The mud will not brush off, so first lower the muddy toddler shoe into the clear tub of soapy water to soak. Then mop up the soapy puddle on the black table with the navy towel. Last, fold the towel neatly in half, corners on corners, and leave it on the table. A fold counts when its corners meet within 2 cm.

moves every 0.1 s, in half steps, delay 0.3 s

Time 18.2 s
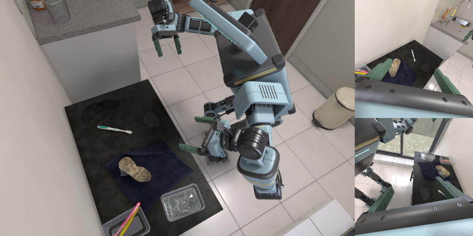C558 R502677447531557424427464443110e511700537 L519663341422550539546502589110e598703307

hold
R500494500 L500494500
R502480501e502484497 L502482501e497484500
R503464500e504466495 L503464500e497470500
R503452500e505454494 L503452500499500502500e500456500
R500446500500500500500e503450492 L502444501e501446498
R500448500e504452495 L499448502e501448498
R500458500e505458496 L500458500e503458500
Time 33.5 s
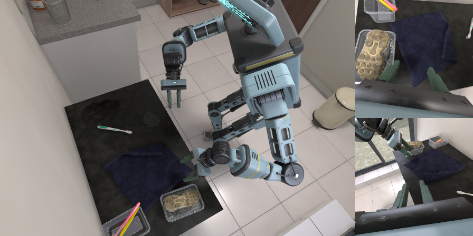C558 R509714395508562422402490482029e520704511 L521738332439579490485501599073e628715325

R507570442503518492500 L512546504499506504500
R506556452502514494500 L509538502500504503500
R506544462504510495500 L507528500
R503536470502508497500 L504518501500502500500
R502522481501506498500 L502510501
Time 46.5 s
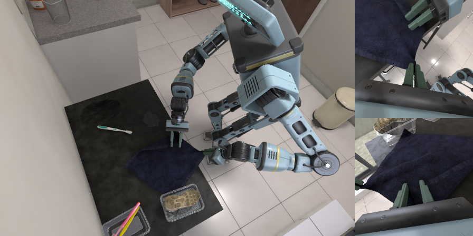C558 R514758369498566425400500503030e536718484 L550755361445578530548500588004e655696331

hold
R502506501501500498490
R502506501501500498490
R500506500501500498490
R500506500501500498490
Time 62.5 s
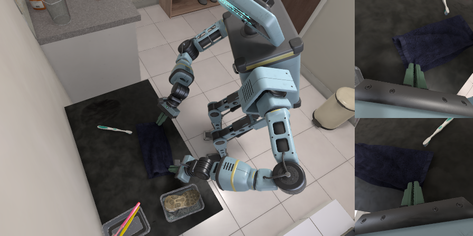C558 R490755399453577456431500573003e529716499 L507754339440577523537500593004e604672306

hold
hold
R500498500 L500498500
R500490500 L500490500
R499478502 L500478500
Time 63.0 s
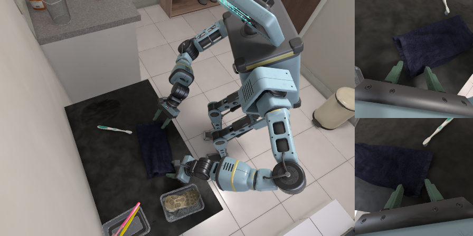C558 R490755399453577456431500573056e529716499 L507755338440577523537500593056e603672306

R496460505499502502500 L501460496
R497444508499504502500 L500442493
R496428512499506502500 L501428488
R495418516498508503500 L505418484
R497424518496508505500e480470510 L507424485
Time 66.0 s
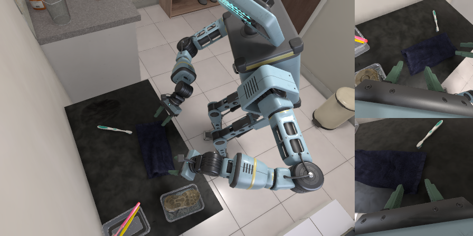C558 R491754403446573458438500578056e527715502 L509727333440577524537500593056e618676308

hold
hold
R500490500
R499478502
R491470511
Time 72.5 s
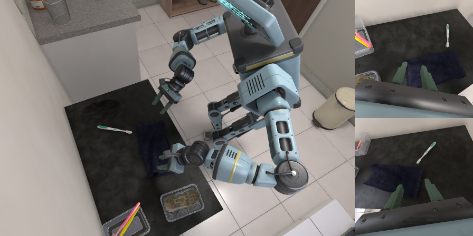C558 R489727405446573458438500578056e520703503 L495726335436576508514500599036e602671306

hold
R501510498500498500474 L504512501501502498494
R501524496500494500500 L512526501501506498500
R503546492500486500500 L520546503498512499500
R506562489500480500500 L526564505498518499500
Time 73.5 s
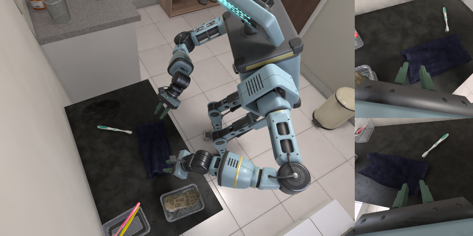C558 R490740402453573451428500569030e522708506 L502739336439577517527500596030e607675306

R500528500 L506528499500502500500
R503526500 L503524500
R503524500 L502524501
R500522500 L500524500
R497520500 L500522500
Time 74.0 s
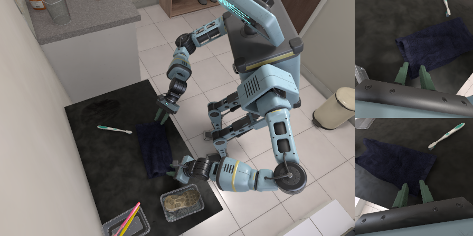C558 R491753401459574446420499560030e525712507 L506753337442578523536500593030e605673306

R500512500 L500512500
hold
hold
hold
R500504500
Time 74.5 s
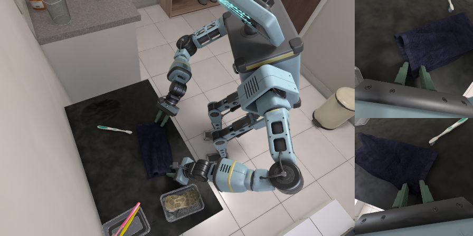C558 R491758401459573446420500560030e526715506 L506757337441578523537500593030e601672306

L500504500
R500506500 L501506498
L501506498
hold
hold
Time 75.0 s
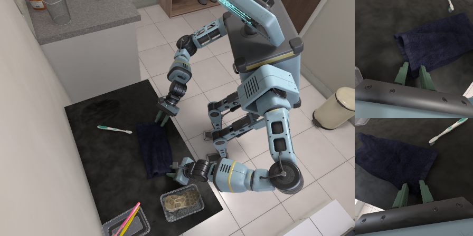C558 R491758401459573446420500560030e526715507 L506757337441578523536500593030e601672306

R500506500500500500490 L501506498498500499490
R500506500500500500490 L501506498498500499490
R499506502501500498490 L501506498498500499490
R496506502503500500490 L501506496498500499490
R496506502503500500494 L501506496500500497490
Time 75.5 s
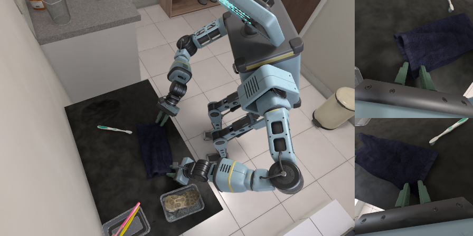C558 R491758401459573445420500560022e526715507 L506757337441578523536500593030e600672306

R496506502503500500494 L499506494498500499494
L500506493498500499494
L502506494
hold
hold
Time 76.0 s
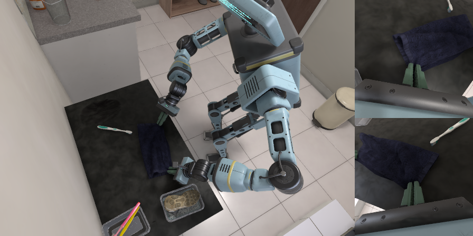C558 R491758400459573445420500559004e526715506 L506757338441577524537500593005e600672306

R496506505503502500490
L500506493498498499490
hold
hold
R496502505 L500500493
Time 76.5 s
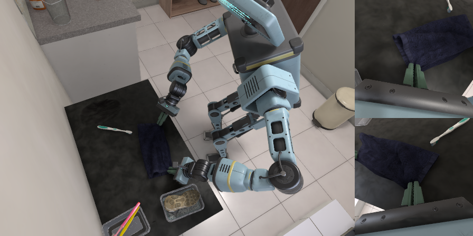C558 R491758400459573445420500560003e526715506 L506757338441577524537499593004e600672306

R494490501 L498490496498500499500
R488472496 L490472497
R483450492 L483450499
R476432489 L473432502499500502500
R468422486 L464422500500500503500
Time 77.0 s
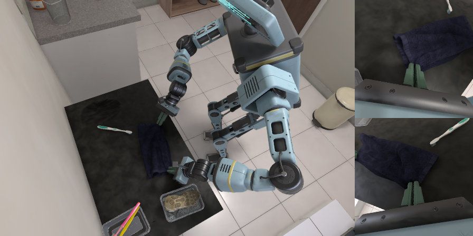C558 R491756400459573445420500560003e526715506 L506756338442578524537499593004e601672306

R458422483 L455422496
R452426481 L449426491
R442430483499500502500 L441430488
R437434484496500502500 L433434486502500504500
R434446485495500504500 L432446483502500507500
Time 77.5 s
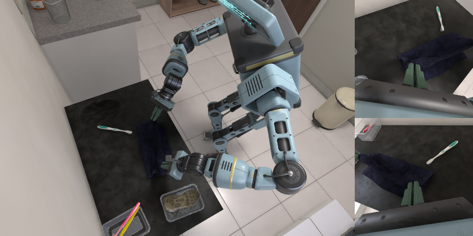C558 R482738396459574446420499560003e521705502 L497737337441577524537500593004e602671306

R437456484495500504500 L437456484502500507500
R447466487495500504500 L447468487
R464476490 L463480492500500503500
R479486494 L479486494
L492494497500500503500
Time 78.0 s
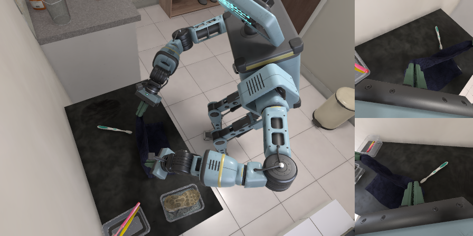C558 R467724392458571444420500560003e518694494 L481723333438575525537500593004e589663307

hold
hold
L500500500
L500500500
hold
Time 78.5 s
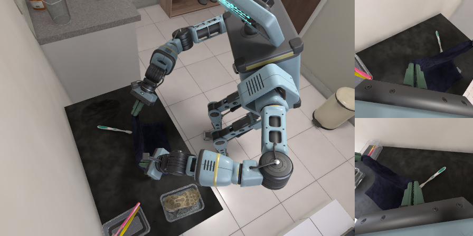C558 R462720391457570443420500560003e518691491 L476720332437573525537500593004e585660308

R499500502
hold
hold
hold
R500506500 L494508498
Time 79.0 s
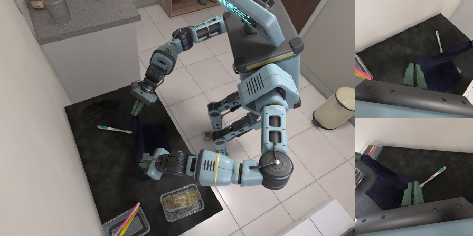C558 R462721391457570443420500560003e518691492 L476720332437573525537500593004e585660308

R502512501 L486518495
R508526503 L482534491
R515536507 L483546489500502497500e471510505
R534544511501500498500 L506550495498502496500
R553548513504500495500e502526527 L534548506498500496500
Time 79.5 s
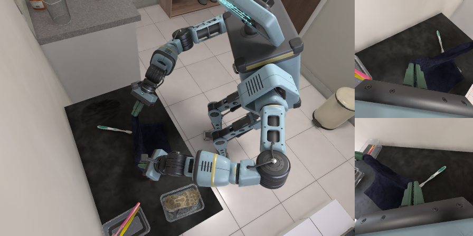C558 R462722391457570443420500560003e518692492 L474723331437573525537500593004e583660309

R559548515505500496500 L553542510498500496500
R558548517505500496500 L561542512499500494500
R551546516 L565542514
R545546514 L566544515
R541544512 L566542515
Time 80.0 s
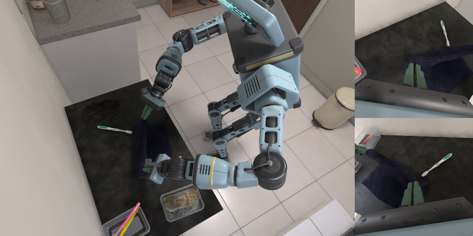C558 R474734394458572445420500560003e519699497 L480735332440576524537500593004e583663308

R541544512 L565540514
R537542511 L559538512
R531540509 L548536509498500499500
R524534505 L537532508
R518530506 L526528505
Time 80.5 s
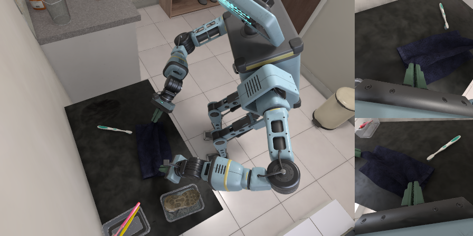C558 R485747398459573445420500560003e522708503 L498746336440576524537499593004e597669306

R514526505 L519524502
R509520504 L514520501
R505512504 L509514502
hold
hold
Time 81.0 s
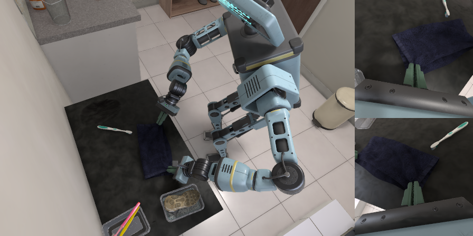C558 R491755399459573445420500560003e526714505 L506754337441577524537500593004e603673306

hold
R500500500500500500540 L500498497500500500540
R500500500500500500540 L500498497500500500540
R500500500500500500540 L500500500500500500540
R500498500500500500534 L499500502500500500531
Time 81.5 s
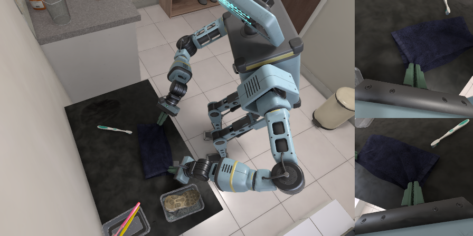C558 R491756399459573445420500560003e526715505 L506755338441577524537500593004e603673306

hold
L500500500
R500494500 L501494498
R500486500 L500484497
R499468502 L498468496
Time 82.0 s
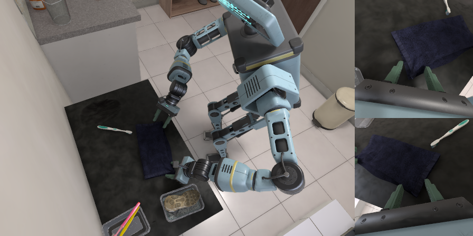C558 R491756399459573445420500560056e526714506 L506755338441577524537499593056e603673306

R498450506 L499452494
R497432510 L500434490
R496418515e475460513 L503420487e541516506
R498418516e475456513 L504418485
R496426515 L504426485
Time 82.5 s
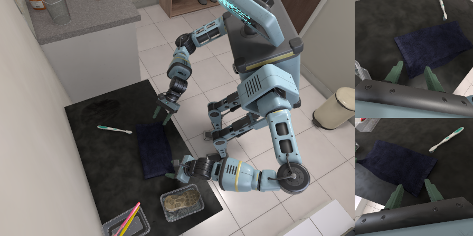C558 R491747400459573445420500560056e524712506 L506747336441577524537500593056e608675306

R499444512 L503442487
R498462509 L502462491
R498480506 L501480496
R499492502 L501492498
R500498500
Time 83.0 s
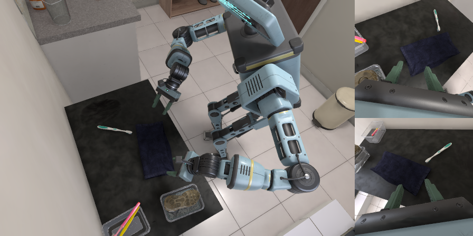C558 R490730404459573445420500560056e519703509 L507729333441577524537500593056e616679308

L500500500
hold
hold
hold
hold
